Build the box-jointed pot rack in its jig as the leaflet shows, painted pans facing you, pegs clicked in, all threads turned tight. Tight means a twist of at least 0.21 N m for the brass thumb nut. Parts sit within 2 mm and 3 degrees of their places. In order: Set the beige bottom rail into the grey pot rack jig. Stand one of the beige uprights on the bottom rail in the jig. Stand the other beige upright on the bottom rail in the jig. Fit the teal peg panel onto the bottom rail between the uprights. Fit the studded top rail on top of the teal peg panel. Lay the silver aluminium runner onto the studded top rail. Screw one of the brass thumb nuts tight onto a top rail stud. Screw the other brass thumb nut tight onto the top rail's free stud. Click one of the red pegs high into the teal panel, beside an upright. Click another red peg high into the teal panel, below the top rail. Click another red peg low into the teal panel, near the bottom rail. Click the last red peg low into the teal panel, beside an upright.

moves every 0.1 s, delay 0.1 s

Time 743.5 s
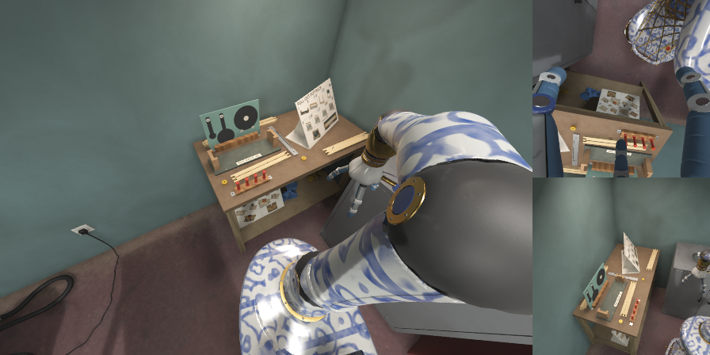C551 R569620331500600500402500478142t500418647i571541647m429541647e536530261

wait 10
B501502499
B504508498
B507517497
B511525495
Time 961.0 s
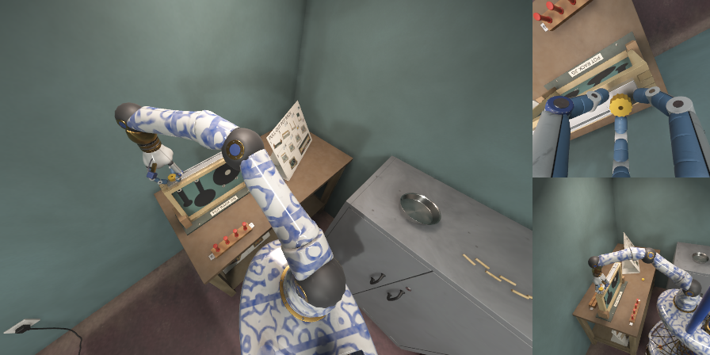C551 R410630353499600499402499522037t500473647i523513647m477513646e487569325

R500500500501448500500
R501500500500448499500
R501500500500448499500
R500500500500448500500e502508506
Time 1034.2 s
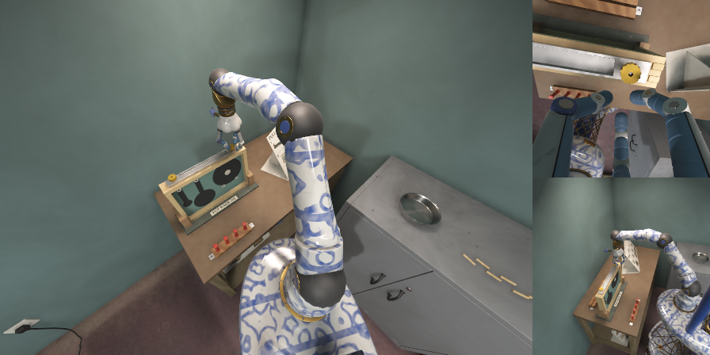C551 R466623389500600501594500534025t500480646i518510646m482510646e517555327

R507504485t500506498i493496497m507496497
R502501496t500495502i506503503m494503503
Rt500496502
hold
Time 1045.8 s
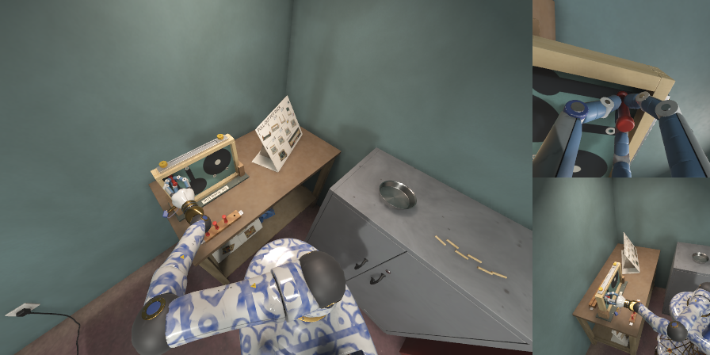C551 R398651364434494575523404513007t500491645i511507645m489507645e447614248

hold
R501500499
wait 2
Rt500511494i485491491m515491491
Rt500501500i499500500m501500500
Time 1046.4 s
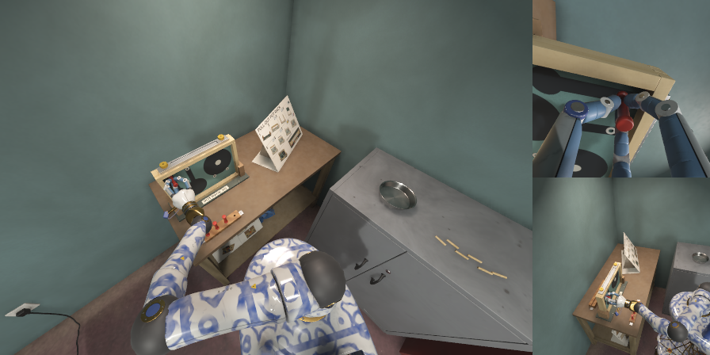C551 R398651363434494575523404513008t500490645i511507646m489507646e447613247

Rt500499500i501500500m499500500
Rt500499499i501500499m499500499
Rt500498499i501500499m499500499
Rt500498500i502501500m499501500
Rt500493500i505503500m495503500
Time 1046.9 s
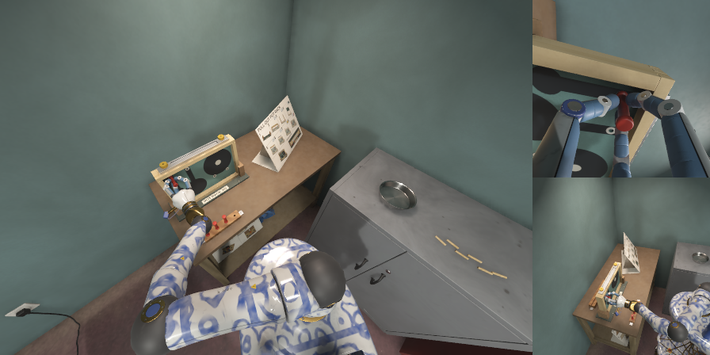C551 R398651363434494575523404513013t500488645i513508645m486508645e447613247

Rt500493501i505503501m494503501
R500500500500501500500t500494501i503501501m496502501
Rt500497501m499500501
hold
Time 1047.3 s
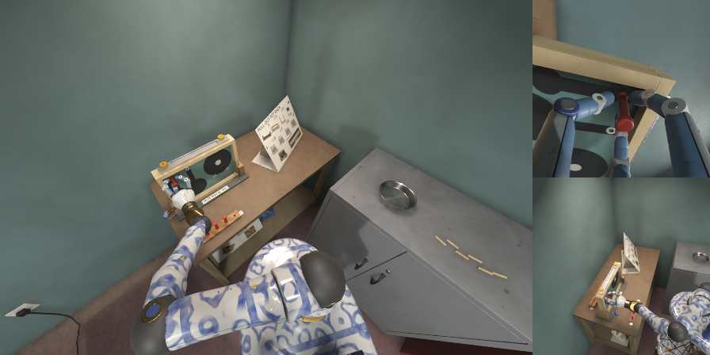C551 R398651363435494576523404513025t500481646i518510646m481511646e447613247

hold
R509500490t500499500
R518501479499500499500
R523503477495502496500
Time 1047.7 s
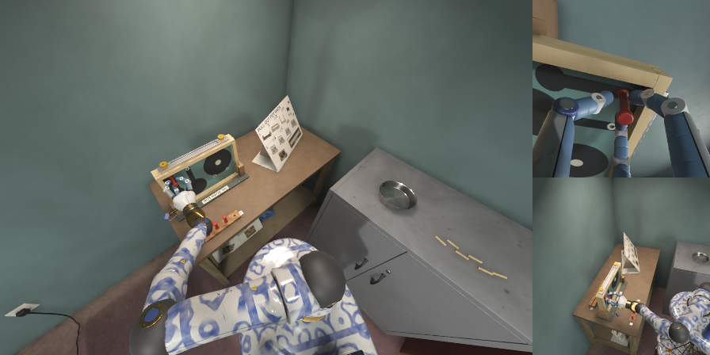C551 R401652360435495576523404513025t500479646i518510647m482510647e448613245

R523507480490504492500e509472481
R522509485484506488500e511455488
R522511489479509484500
R523512492477509482500
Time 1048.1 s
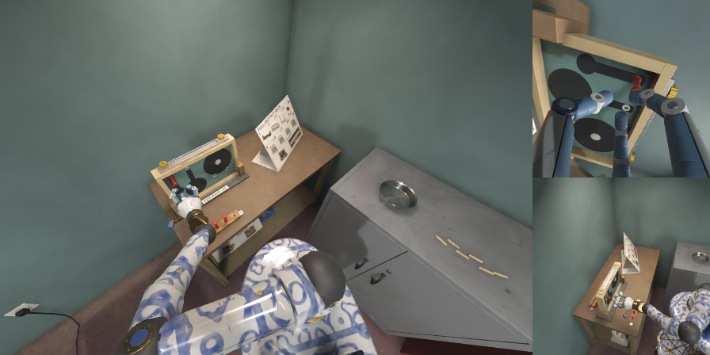C551 R411655353442518579511405530025t500479646i518510647m482510647e452599237

R523513492476508481500
R524514493475507481500
R525515493474505482500
R526516494474503482500
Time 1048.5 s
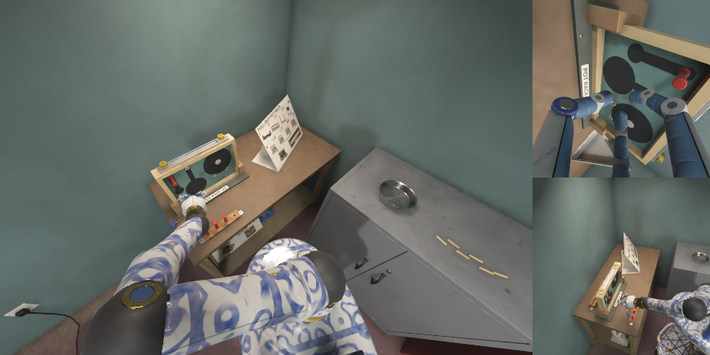C551 R422662349461559571492421561025t500479646i518510647m482510647e460571247

R526516496473501482500
R526517496473498483500
R527516497474495485500
R529517497474493486500
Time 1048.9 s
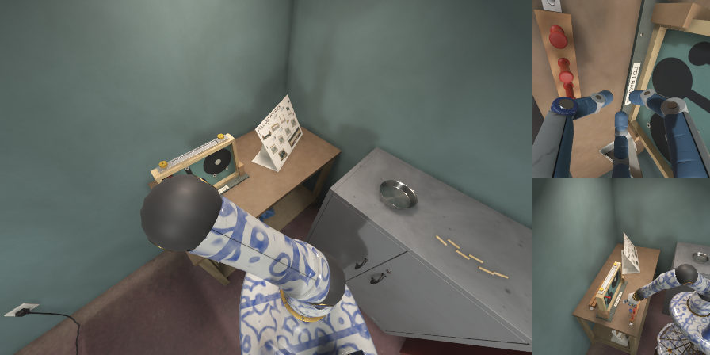C551 R435672346481589542475454585025t500479646i518510647m482510647e473552276

R530519496473492486500
R526518496476491489500
R521515497481492492500
R513509498488496496500
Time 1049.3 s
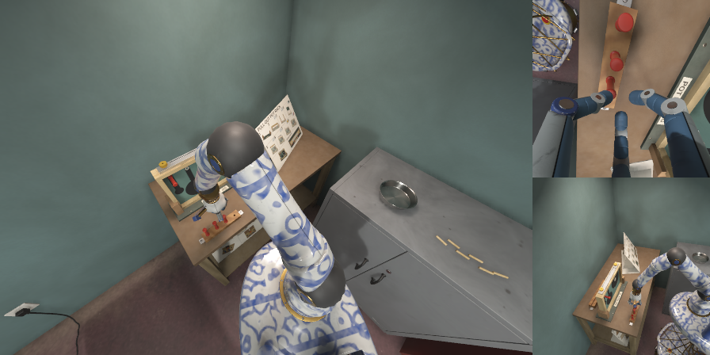C551 R447681343497600508459492591025t500479646i518510647m482510647e487552305

hold
hold
hold
R501510500500500499500
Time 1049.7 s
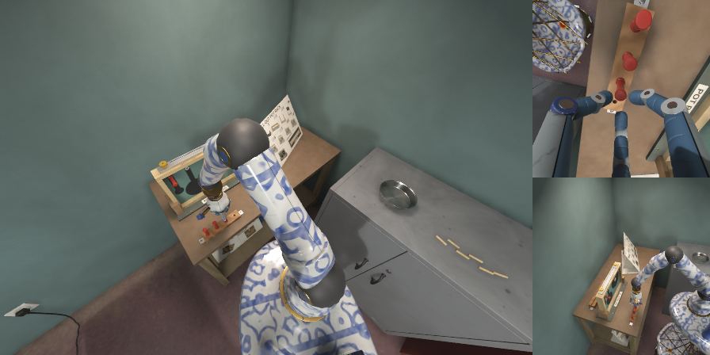C551 R449682343499600501457499590025t500479646i518510647m482510647e489554311

R502520500
R501524500
R500523500500500500500
R500519500
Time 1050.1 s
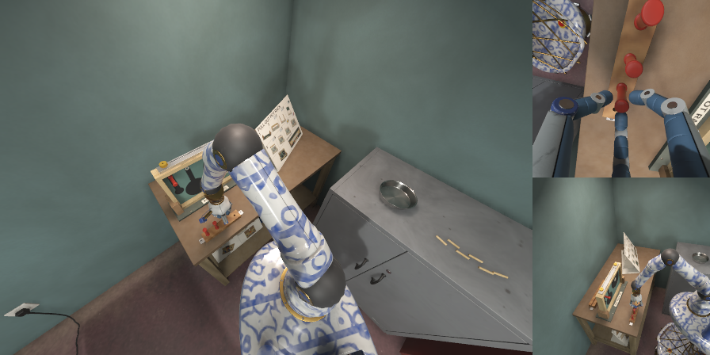C551 R450691342500600500457500590025t500479646i518510647m482510647e486559314

R500514500
R500507500
hold
hold
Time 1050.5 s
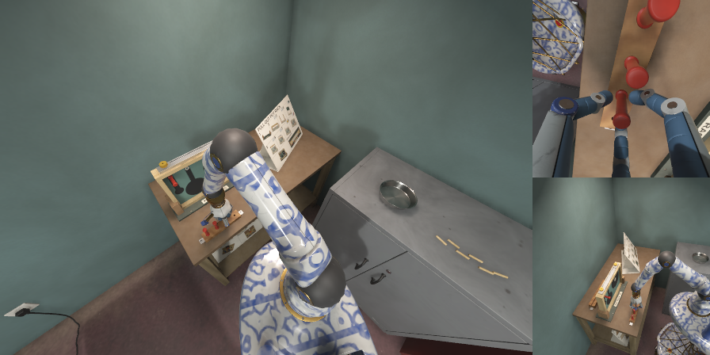C551 R450696342500600500457500590025t500479646i518510647m482510647e483563316

Rt500502500i498499500m503499500
Rt500504500i496498500m505498500
Rt500504500i496498500m505497500
Rt500504500i495498500m505497500
Rt500504500i495497500m505497500
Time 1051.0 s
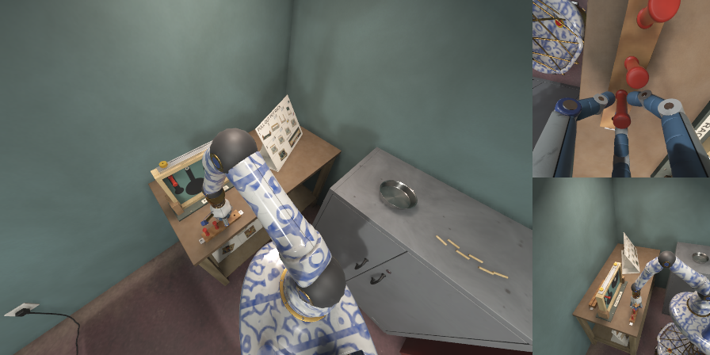C551 R450696342500600500457499590018t500482646i515508647m486509647e483563316

Rt500504501i495497500m505497500
Rt500504500i499499499m501499499
Rt500504498i493496496m507496496
Rt500513493i481490488m519490488
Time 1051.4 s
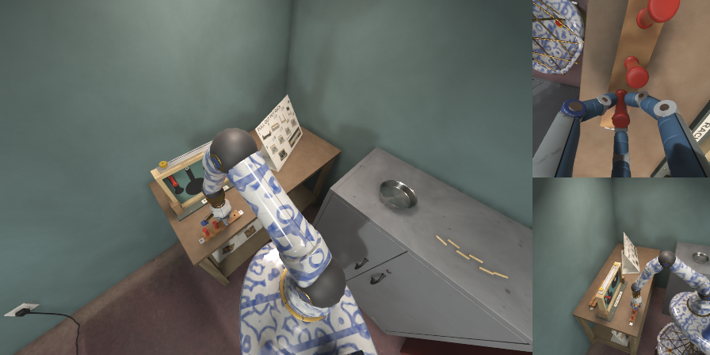C551 R450696342500600501457499590011t500486647i512507647m488506647e483563316

Rt500521486i472484478m528484478
R500499500t500523485i470483475m531483475
R500492500i470483476
R500483500
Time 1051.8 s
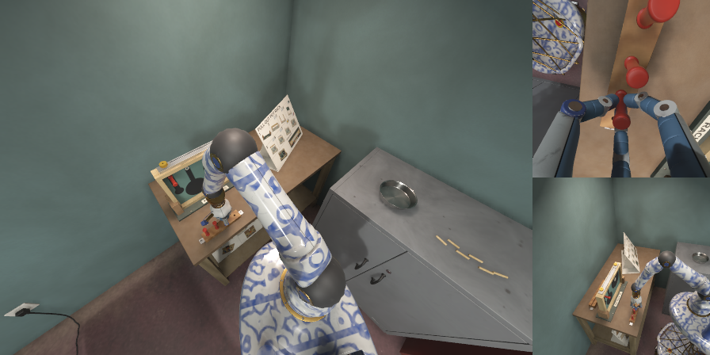C551 R450695342500600500457500590007t500488645i510506646m490505646e483563316

R501478500m530484476
R500477500
R500485500
hold
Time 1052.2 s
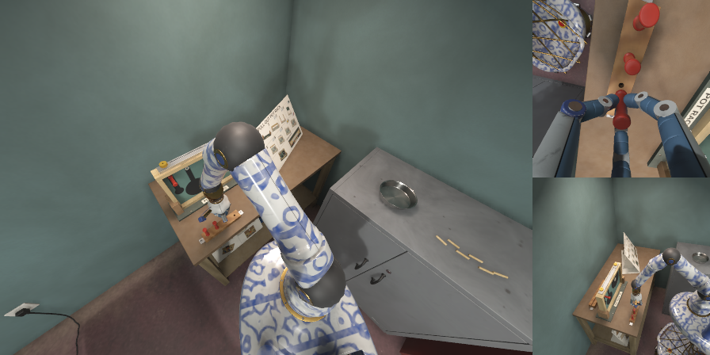C551 R450687342500600501457499590007t500488645i510506646m490505646e487557313

hold
hold
R495493505506499504500
R490487510514497509500
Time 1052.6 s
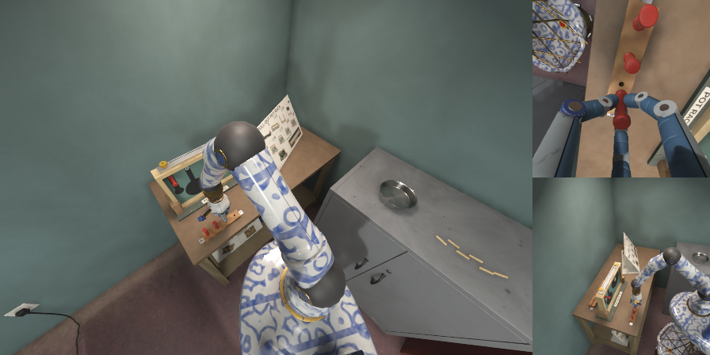C551 R450686343499600502457498590007t500488645i510506646m490505646e487556312

R486483512520497513500
R484481514523497515500
R483479514524496516500
R483479514524496516500
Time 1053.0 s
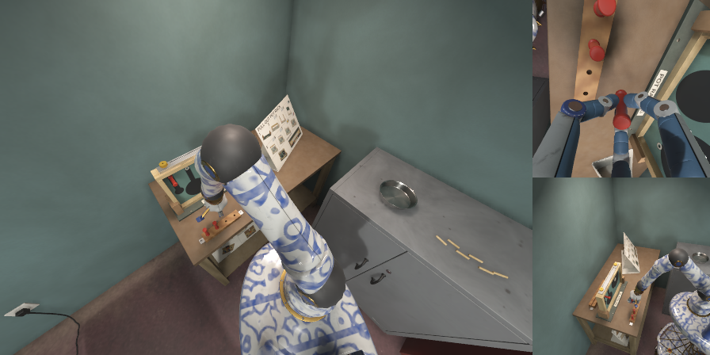C551 R443678350479593531457463582007t500488645i510506646m490505646e486550301

R482479515524497516500
R482479516525497516500
R482479517525497516500
R482480517525497516500
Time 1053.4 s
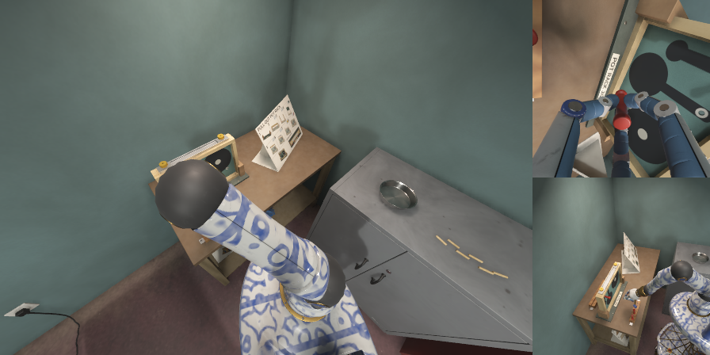C551 R434667357456569558466427560007t500488645i510506646m490505646e474552284

R483481517526497515500
R483481517526496515500
R482481517525496516500
R483482517524497516500
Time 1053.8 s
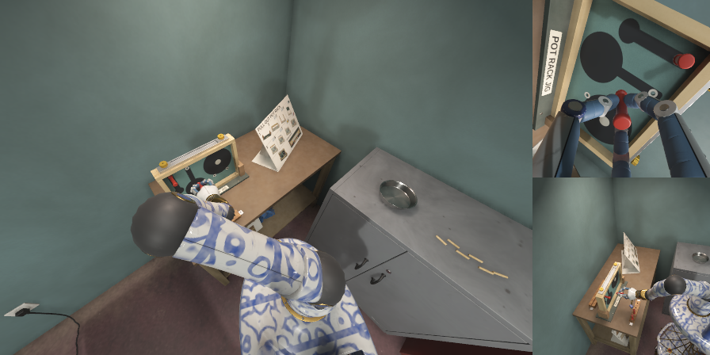C551 R425657365440532574483405527007t500488645i510506646m490505646e462565278

R485485514521497514500
R489488511517498511500
R495494506510499506500
R499499502
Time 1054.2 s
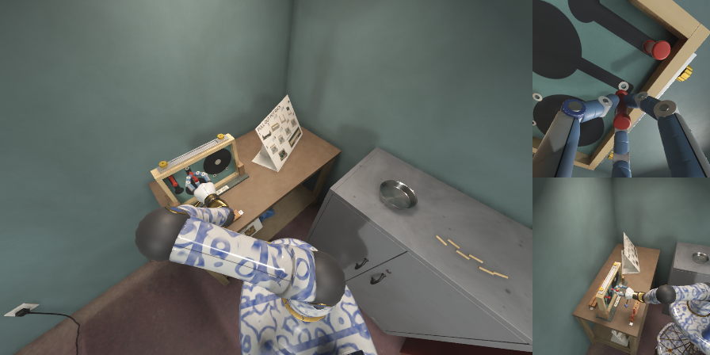C551 R419650370434499575501400500007t500488645i510506646m490505646e453580280

R500500500501500501500
hold
hold
R494499507m530485476
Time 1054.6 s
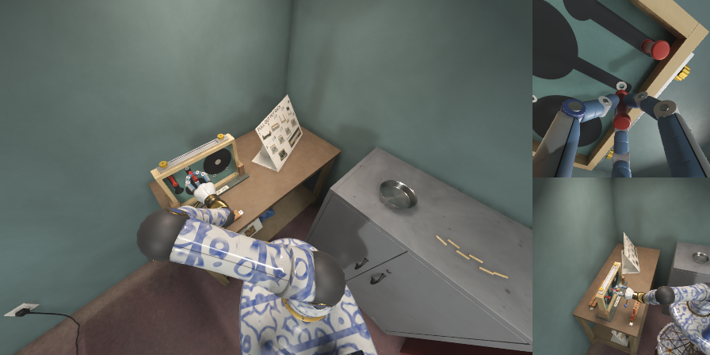C551 R419650370434497575502400498007t500488645i510506646m490505646e452582281

R489498514
R489499514
R492500510e498504502
R496499505
